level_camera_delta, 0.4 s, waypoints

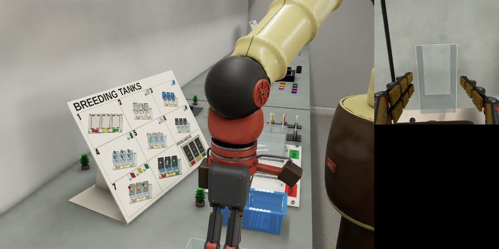R 64 387 443, 0 100 1, 30 -1 95, 99. Base. Camera 479, 0 34 94, 100 1 0

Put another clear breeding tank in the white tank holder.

R501521500500500500500
